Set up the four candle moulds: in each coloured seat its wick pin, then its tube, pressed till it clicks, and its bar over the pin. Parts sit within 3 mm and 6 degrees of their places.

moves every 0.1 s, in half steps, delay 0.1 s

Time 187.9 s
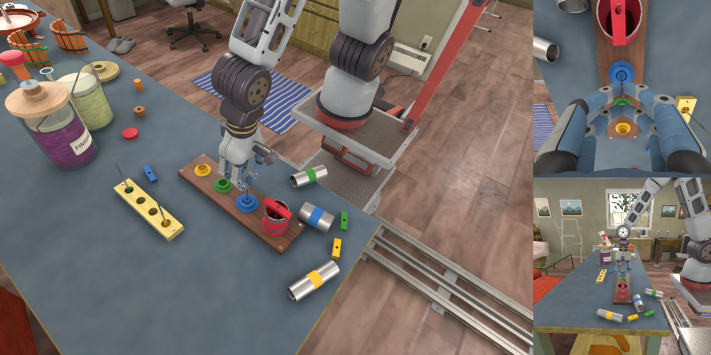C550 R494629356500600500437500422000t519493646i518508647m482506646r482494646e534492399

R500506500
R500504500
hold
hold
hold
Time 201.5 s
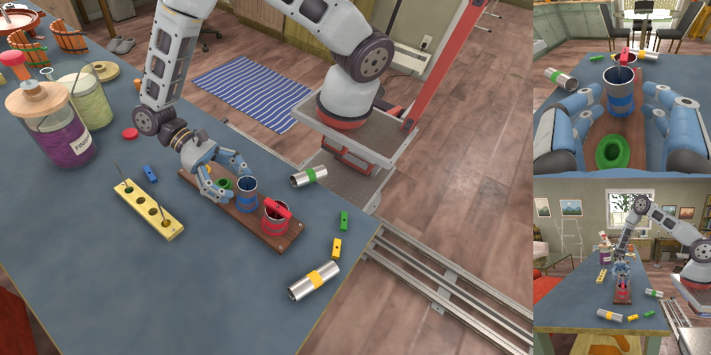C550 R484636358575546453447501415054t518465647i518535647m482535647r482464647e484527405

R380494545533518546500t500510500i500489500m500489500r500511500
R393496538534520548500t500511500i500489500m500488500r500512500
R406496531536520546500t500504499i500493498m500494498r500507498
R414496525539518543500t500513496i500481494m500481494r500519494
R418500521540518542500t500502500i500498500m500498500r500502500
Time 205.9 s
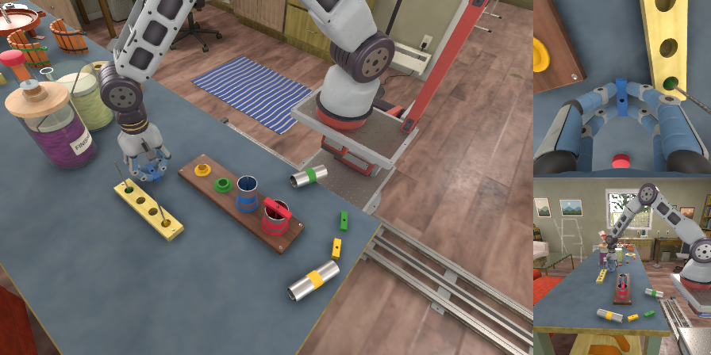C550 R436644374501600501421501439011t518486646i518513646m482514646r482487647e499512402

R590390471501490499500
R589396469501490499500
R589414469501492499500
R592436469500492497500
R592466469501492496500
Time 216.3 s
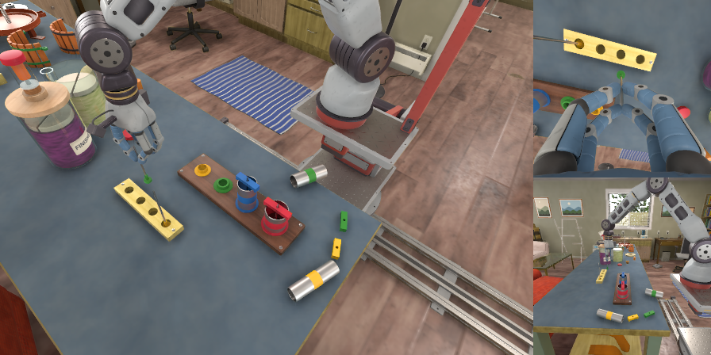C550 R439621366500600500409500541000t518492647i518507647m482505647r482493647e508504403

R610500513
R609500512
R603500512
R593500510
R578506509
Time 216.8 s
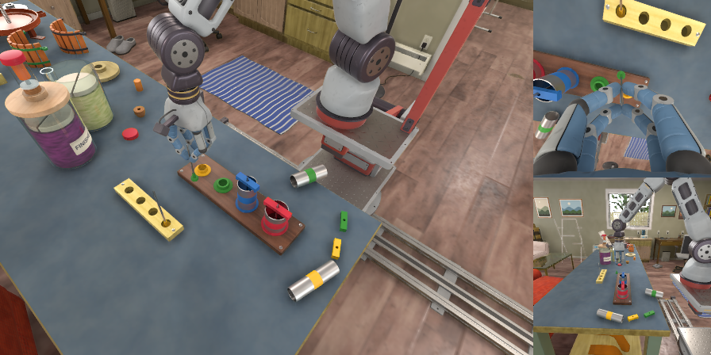C550 R470621369500600500409500541000t518492647i518507647m482505647r482493647e528492408

R561512506
R540514505
R523512503
R510508501
hold
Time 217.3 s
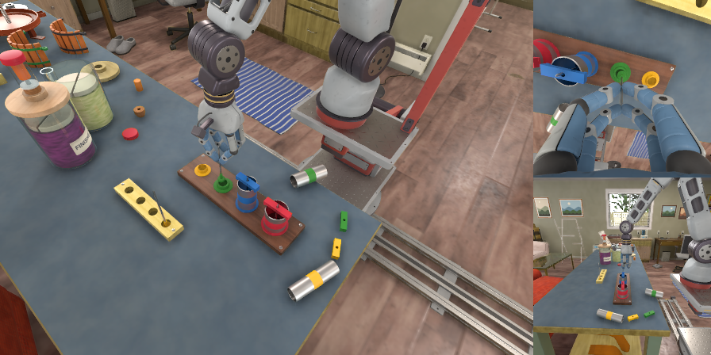C550 R482624371500600500409500541000t518492647i518507647m482505647r482493647e532490408

R500500500
hold
hold
R500502500
R500504500
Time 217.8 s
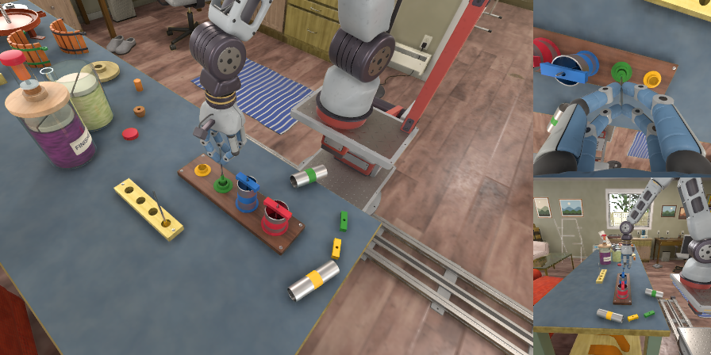C550 R483624371500600500409500541000t518492647i518507647m482505647r482493647e532490408

R500506500
R500508500
R499510501
R499510501
R500510500
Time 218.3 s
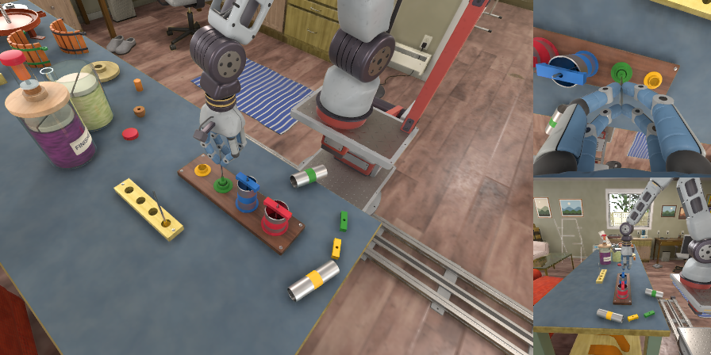C550 R482626371500600500409500541000t518492647i518507647m482505647r482493647e531490407

R501510499
R500508500
R500506500
hold
hold
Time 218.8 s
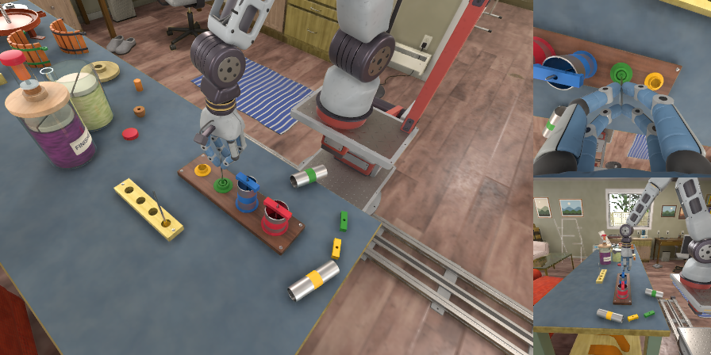C550 R482628371500600500409500541000t518492647i518507647m482505647r482493647e529491406

hold
Rt500503499i500495498m500496498r500504498
Rt500501500i500499500m500499500r500501500
Rt500499500i500501500m500501500r500499500
hold
Rt500499500i500501500m500501500r500499500
Rt500499500i500501500m500501500r500499500
Rt500495500i500505500m500505500r500495500
Rt500495499i500506499m500508499r500495499
Rt500497499i500504499m500507499
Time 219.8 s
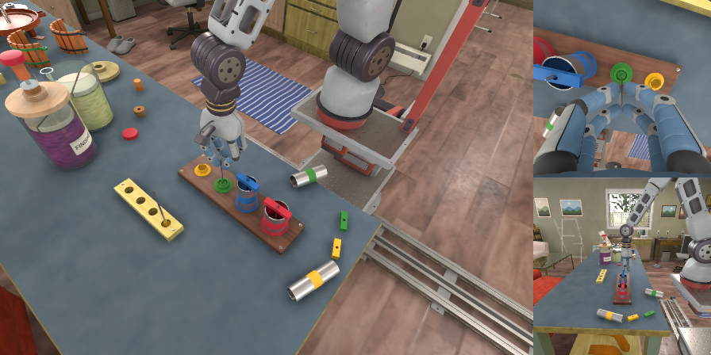C550 R482628371500600500409500541005t518489648i518510648m482508648r482490647e529491406

hold
Rr500499500
hold
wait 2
R500482500
R500460500
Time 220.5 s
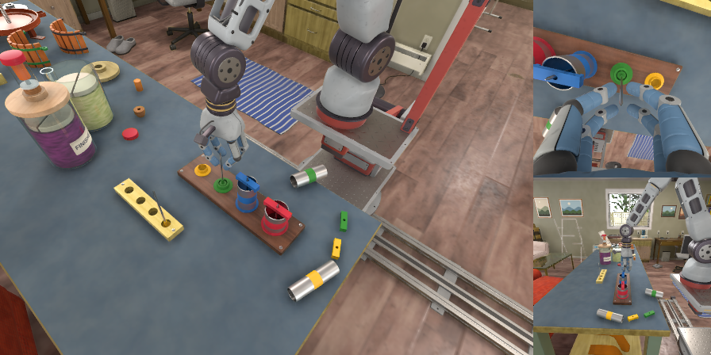C550 R482628371500600500409500541012t518486647i518514647m482514647r482486646e529491406

R500434500
R503422500501502499500t500498500i500502500m500502500r500498500
R520426503504508499500t500495500i500506500m500505500r500494500
R541444504507514496500t500492500i500509500m500508500r500491500
R567466504513524493500t500490500i500511500m500510500r500489500
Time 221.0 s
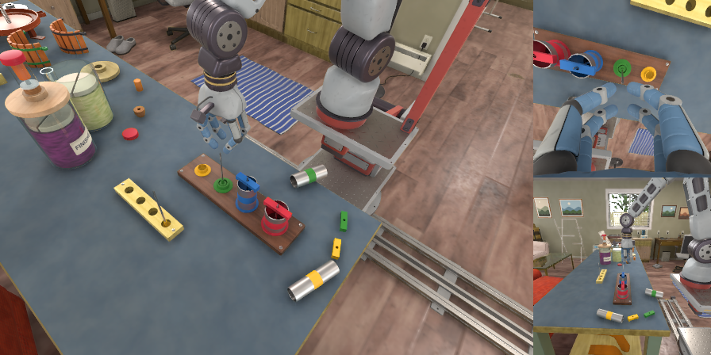C550 R485611371501600502410500544019t518482647i518517647m482517647r482483646e542485414

R585488505515532490500t500489500i500511500m500511500r500488500
R593510507517536489500t500489500i500512500m500512500r500488500
R593526507517536486500t500492500m500509500
R593552507515536484500
R593576507513536484500
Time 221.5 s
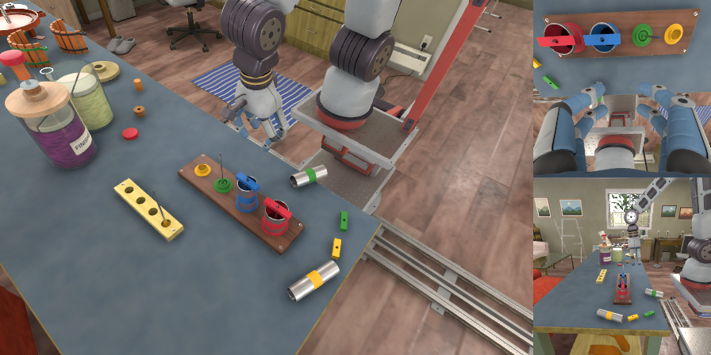C550 R506610373511598513425500566048t518468647i518532647m482532647r482468646e547484414

R593594507513536484500
R591600508511534483500
R574586508508528486500
R552562507504522490500
R527532504503512494500
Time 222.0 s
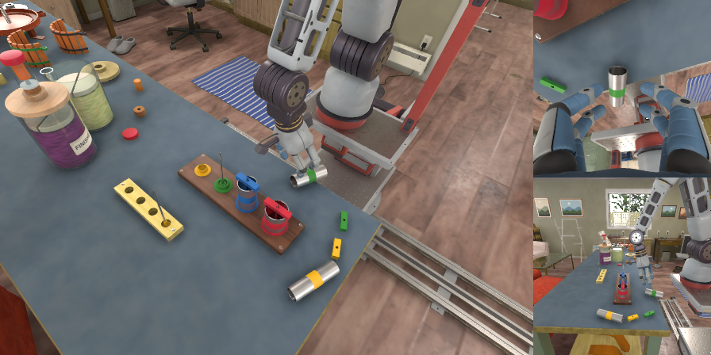C550 R530633375529594518449499586051t518466647i518534647m482534647r482466646e539490399

R508510500
hold
hold
R500510500
R500524500
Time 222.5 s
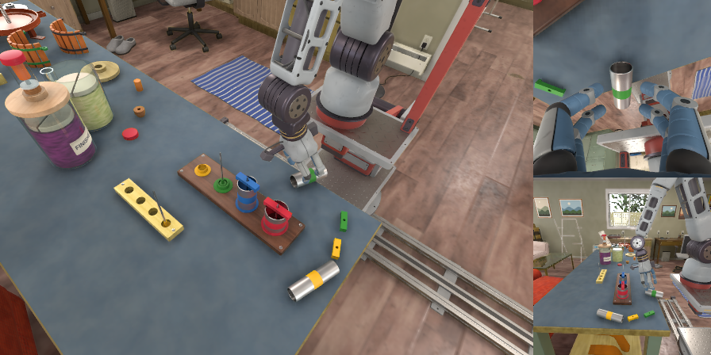C550 R533637376532593518453499588051t518466647i518534647m482534647r482466646e537492396

R500534500
R500538500
R500538500499500501500
R500530500
R500520500
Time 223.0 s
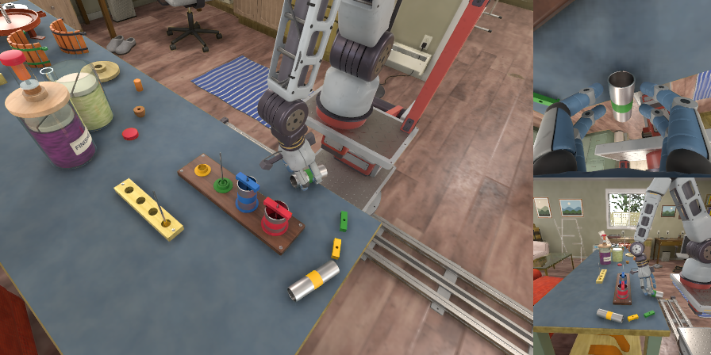C550 R534646376532593518453499588051t518466647i518534647m482534647r482466646e531498388

R500512500
hold
hold
Rt500502500i500498500m500498500r500502500
Rt500505500i500495500m500495500r500505500
Rm500495500
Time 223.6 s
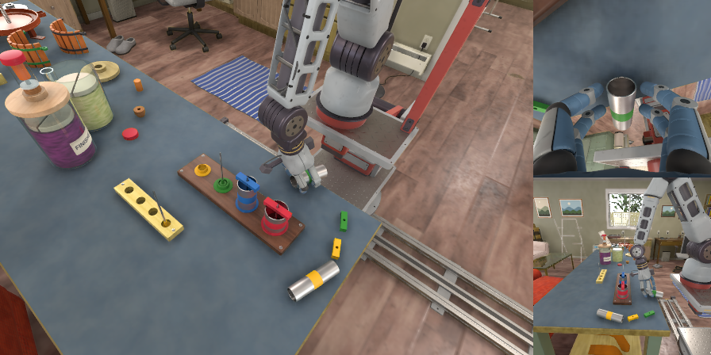C550 R533648376532593517453500588050t518467647i518533647m482533647r482467646e530499387

Rt500505500i500495500m500495500r500505500
Rt500505500i500495500m500495500r500505500
Rt500505500i500495500m500495500r500505500
Rt500505500i500495500m500495500r500505500
Rt500501500i500499500m500495500r500505500
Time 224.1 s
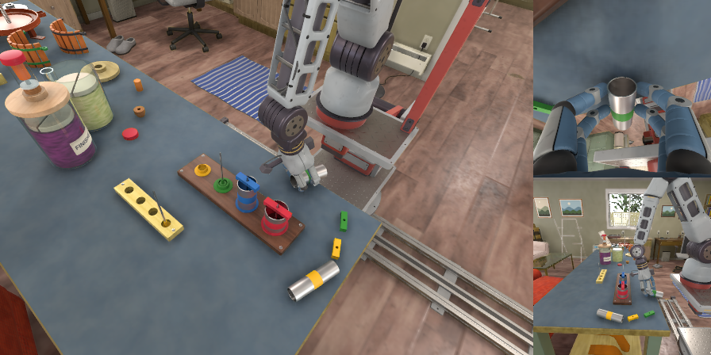C550 R533648376532593517453500588035t518475647i518526647m482525647r482475647e530499387

Rt500505498i500492498m500493498r500507498
Rt500516495i500477492m500478492r500521493
Rt500525489i500464483m500465483r500534484
Rt500527488i500462481m500462481r500537481
hold
Rr500536482
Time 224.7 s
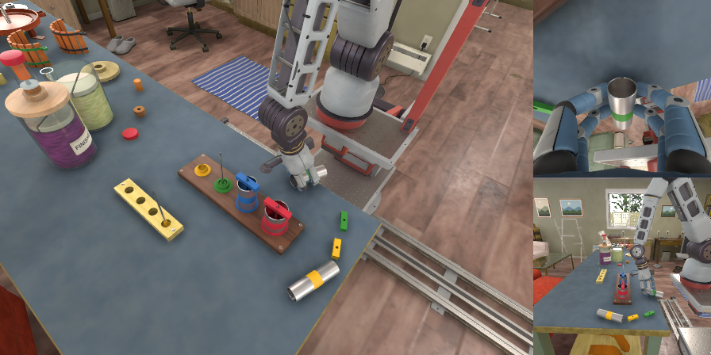C550 R533648376532593517453500588030t518477646i518524646m482523646r482477646e530499387

hold
hold
R493478499497496506500
R483452497492490514500
R473422496486482523500
R466402495483476526500
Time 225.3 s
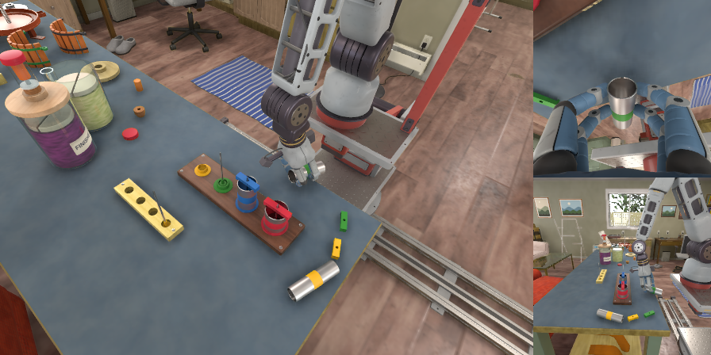C550 R530639375522597514447500585030t519477646i518524646m482523646r482477646e539492396

R462390496481474528500
R459390496478474529500
R462392496476474527500
R462392496478474526500
R460392498476474524500
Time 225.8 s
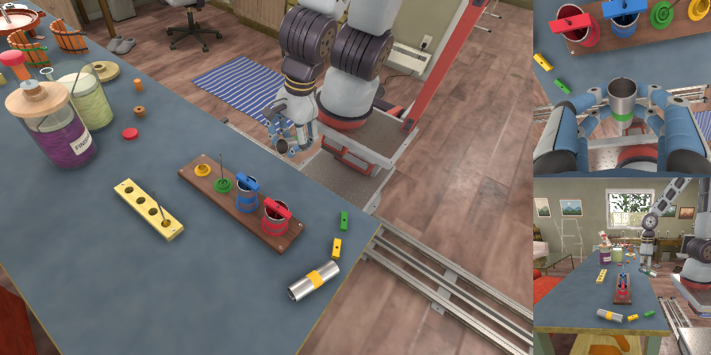C550 R520613373498600497430500571030t519477646i518524646m482523646r482477646e558481423

R459392496473474524500
R459394496472474523500
R459394496472474520500
R458394498471474519500
R458396498469474520500
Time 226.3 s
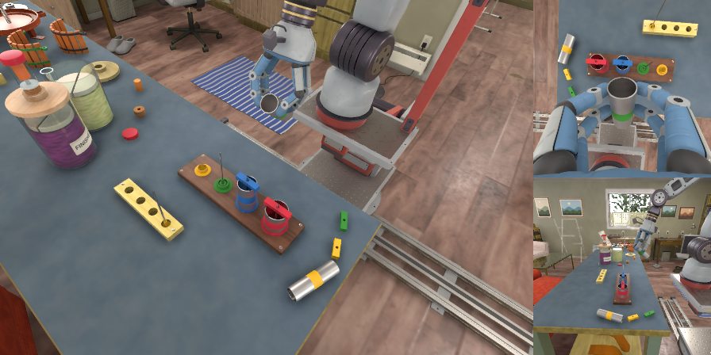C550 R508584371482594470415501552030t519477646i518524646m482523646r482477646e579482446

R458412498469474517500
R458430498468474516500
R456456496468472513500
R458480498468472513500
R453516496466474512500
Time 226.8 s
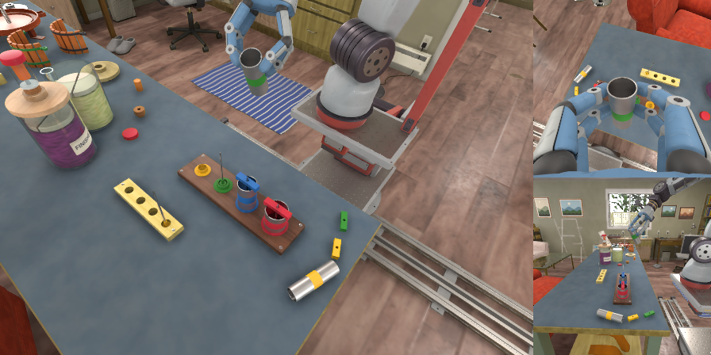C550 R496565370482576437404501528030t519477646i518524646m482523646r482477646e588483443

R456544496465474510500
R455574495465474507500
R456594496465476507500
R458604498469478506500
R465604496473480505500
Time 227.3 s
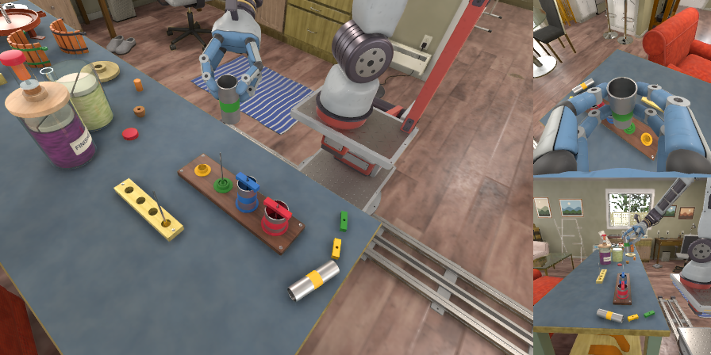C550 R485584368495551414400500506030t519477646i518524646m482523646r482477646e551482432

R475590497480486503500
R483568497487492502500
R493538499493496501500
hold
hold
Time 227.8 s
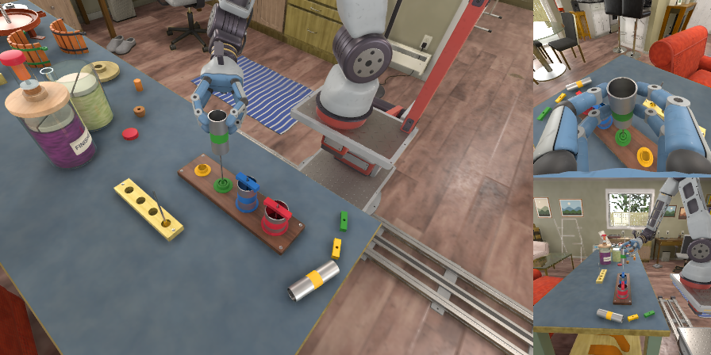C550 R481599367501541409400499499030t519477646i518524646m482523646r482477646e525489430

hold
R500514500
R500530500500498500500
R499548499499498499500
R500560500
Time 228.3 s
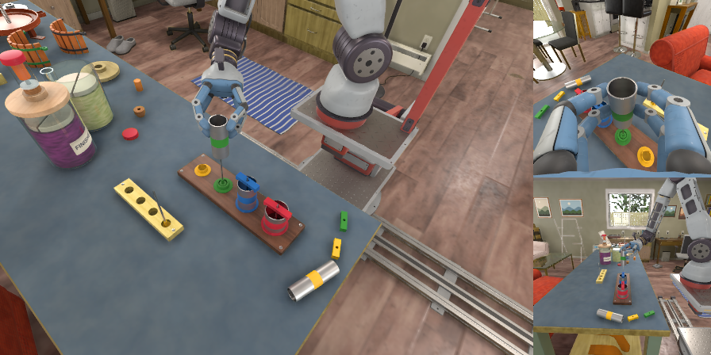C550 R481604367502540408400499498030t519477646i518524646m482523646r482477646e518492429

R500568500
R500566500
R500566500
R500564500
R499554501
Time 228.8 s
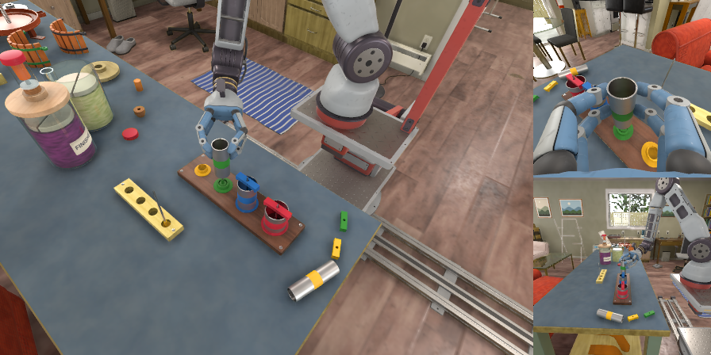C550 R481620367502540408400500498030t519477646i518524646m482523646r482477646e503502427

R500538500
R500520500
hold
hold
hold
R501502501
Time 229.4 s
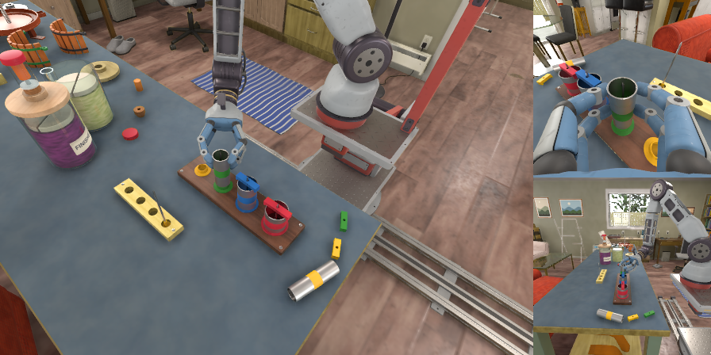C550 R481627367502540408400499498030t519477646i518524646m482523646r482477646e495509426

R501506501
R500510500
R500510500
R500510500
R500510500
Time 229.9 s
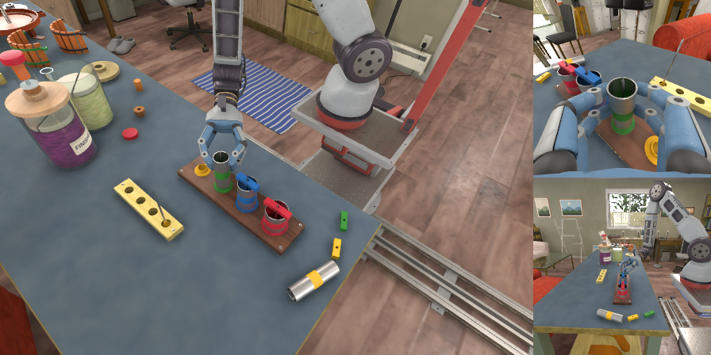C550 R481629367502540408400499498030t519477646i518524646m482523646r482477646e494510426

R500510500
R500510500
R500510500
R500512500
R500514500
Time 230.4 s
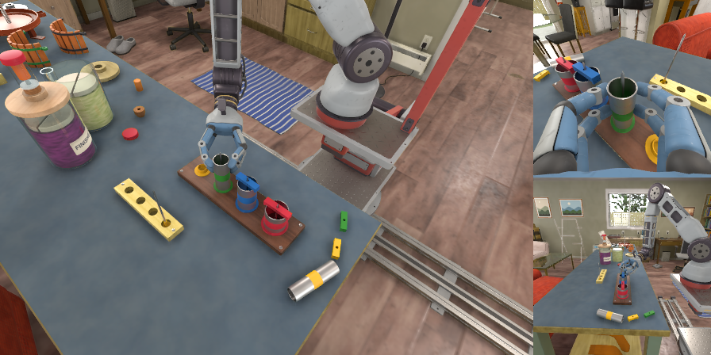C550 R481631367502540408400499498030t519478646i518524646m482523646r482477646e491513426

R500518500
R501518499
R501518499
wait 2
R501508499t500513495i500480493m500480493r500519493
R501502499t499500500i500499500m500499500r500501500
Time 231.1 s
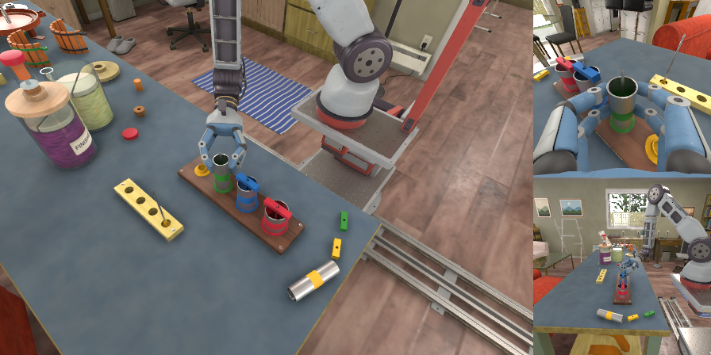C550 R481631367501539408400499498030t519478646i518524646m482523646r482477646e491513426

R501502499t500499500i500501500m500501500r500499500
R501502499
Rt501500500
Rt500499500i500500499m500500499r500499500
Rt500495500i500504500m500504500r500495500
Rt499491500i500508500m500508500r500491500
Rt499493500m500508500r500493500
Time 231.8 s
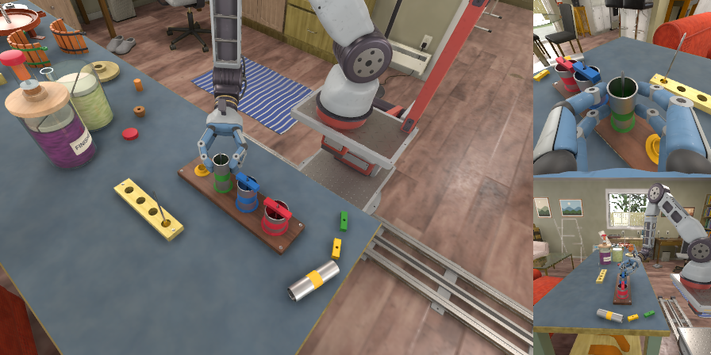C550 R481631367502540408400499498040t519472646i518528646m482527646r482473646e491512426

Ri500504500m500505500
Rm500501501
hold
Rr500500501
hold
Rt500500501
hold
R500496503
R500478514
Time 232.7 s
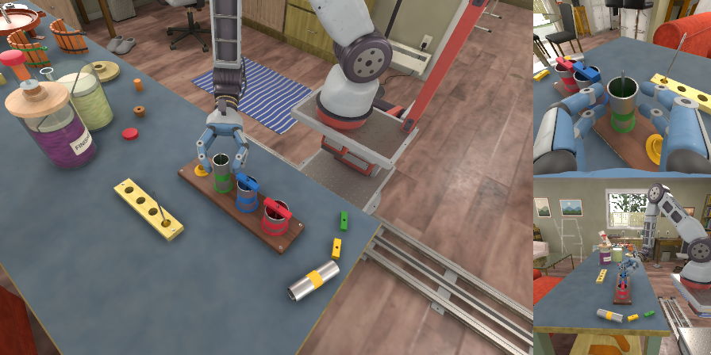C550 R481631367502540408400500498050t518467647i518533646m482533647r482467647e492512426

R502454527
R509424534506502500500
R517402534513502501500t500502500i500499501m500498500r500502500
R531394517518502501500t500506500i500495501m500494500r500506500
R538398495523504500500t500509500i500492501m500491500r500509500
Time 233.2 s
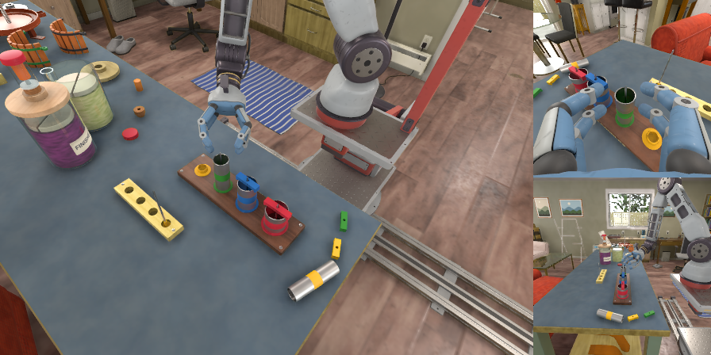C550 R483617374501544410400499499050t518467647i518533646m482533647r482468647e508498432

R546400478527506498500t500506500i500489500m500494500r500506500
R549402470527506498500t500506500i500494500m500494500r500506500
R553418463527504498500t500502499i500497499m500498499r500502499
R556438460527504498500t500508498i500490497m500488497r500512497
R560464458527504498500t500502500i500497500m500497500r500502500
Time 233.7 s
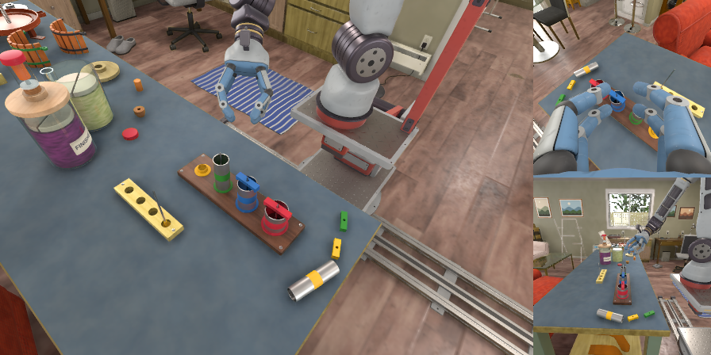C550 R497591368497566425400499503029t518477646i518523646m482523646r482477646e564480433

R563484458528506497500t500505499i500493498m500493498r500507498
R566496458528506497500t500498501i500503501m500503501r500497501
R570498460528506497500
R572512458527506495500
R575530458527506495500
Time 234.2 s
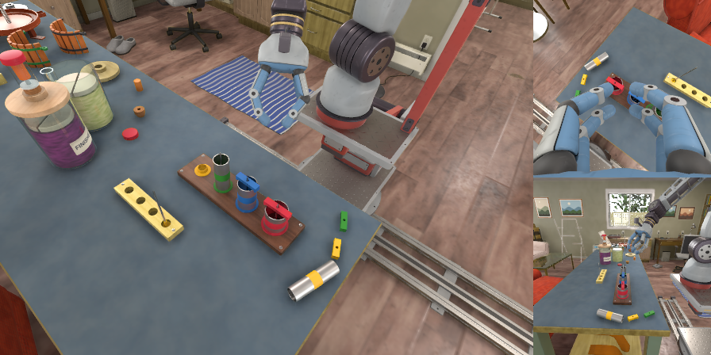C550 R512588359495582443400499507023t518480646i518520646m482519646r482481646e576481441

R576558462527506495500
R577582467527506495500
R577598469528506494500
R577604472528506494500
R576608477528506494500
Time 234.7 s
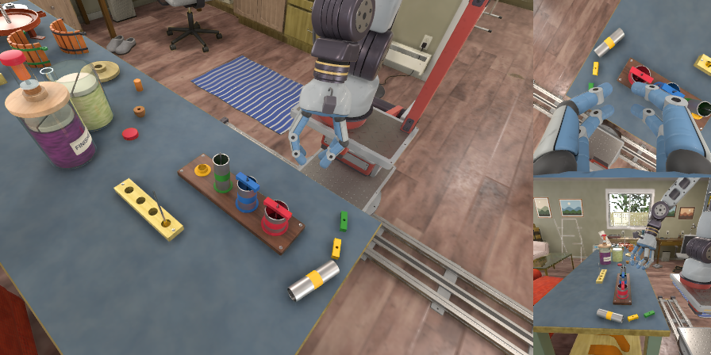C550 R532605350495594466401499512026t518479647i518521646m482520646r482479646e566480432

R576608479528506494500
R573608482528506494500
R572608484528506494500
R561592489524504495500
R545570494517504497500
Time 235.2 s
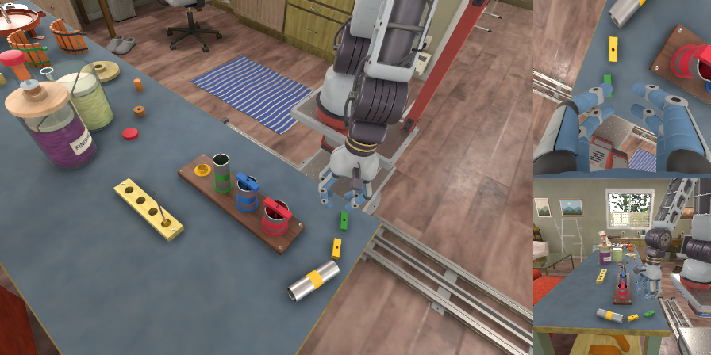C550 R554637345498600495402499518026t518479647i518521646m482521646r482479646e561491389

R525540497508502497500
R510516498
hold
hold
R499506499
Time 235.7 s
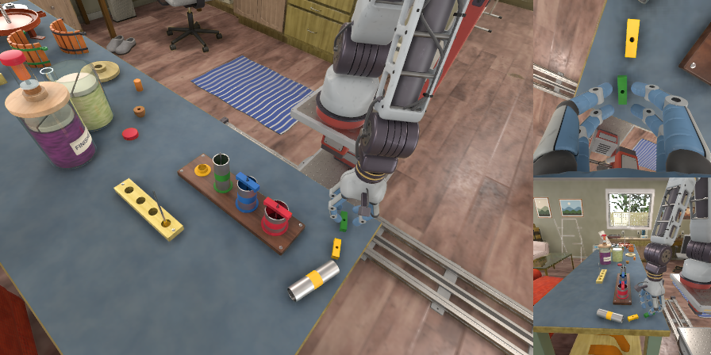C550 R558644345500600500402500519026t518479647i518521646m482521646r482479646e562494382

R499512499
R499520499501502499500
R500522500
R500522500500500500500
R500516500
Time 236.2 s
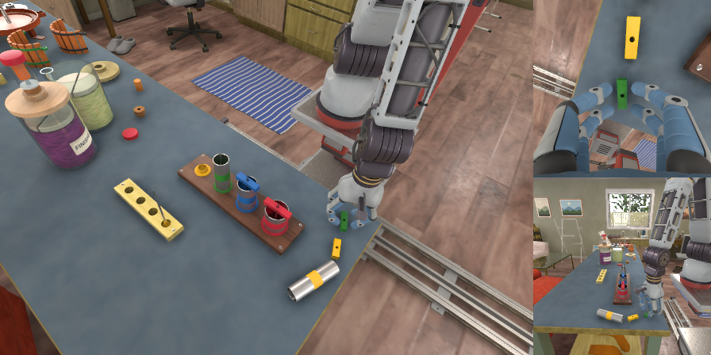C550 R558647345500600501402500519026t518479647i518521646m482521646r482479646e561496378

R500510500
R500506500
hold
R500502500
Rt500502500i500499500m500499500r500501500
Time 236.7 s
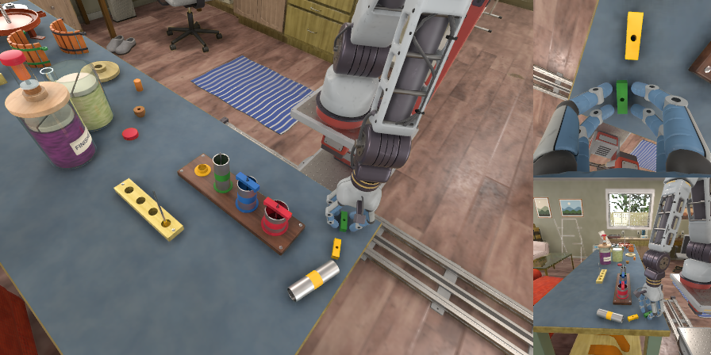C550 R558650345500600501402500519026t518479647i518521646m482520646r482479646e561498376

Rt500505500i500496500m500496500r500504500
Rt500505500
Rt500505500i500496500m500496500r500504500
Rt500505500i500496500m500496500r500504500
Rt500505500i500496500m500496500r500504500
Rt500505500i500496500m500496500r500504500
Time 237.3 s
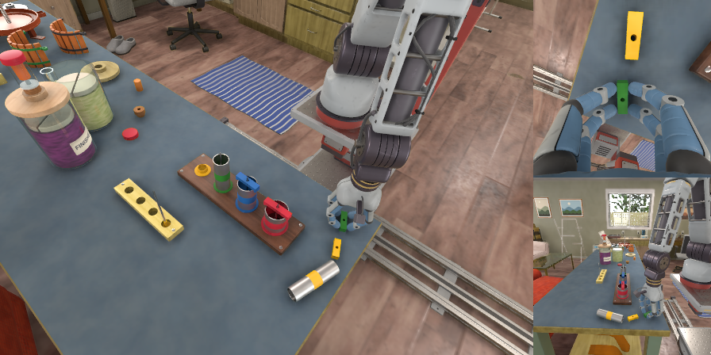C550 R558650345500600501402500519014t518486647i518517646m482516646r482484646e561498376

Rt500501500i500499500m500499500r500501500
Rt500504498i500494498m500495498r500505498
Rt500508496i500488495m500490496r500510496
Rt500510495i500485494m500486494r500513494
Rm500487495r500512495
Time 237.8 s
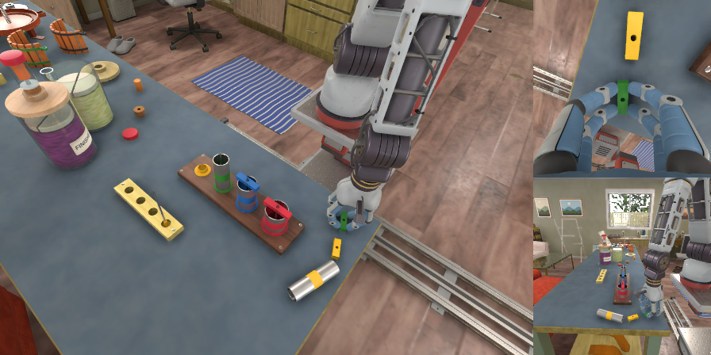C550 R558650345500600501402500519011t518488647i518515646m482514646r482486646e561498376

hold
hold
R480478506500492500500
R456452513500482500500
R429422521500472500500
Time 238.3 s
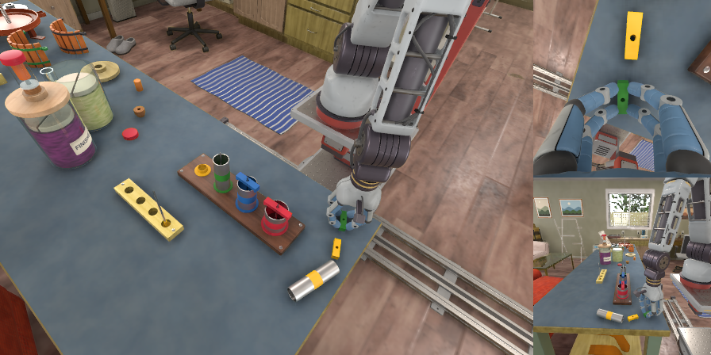C550 R555647346500600501401500515011t518488646i518515646m482514646r482487646e559495381

R413404524500464500500
R403392528500460500500
R403394528501460501500
R403404528501460501500
R403418528501460501500
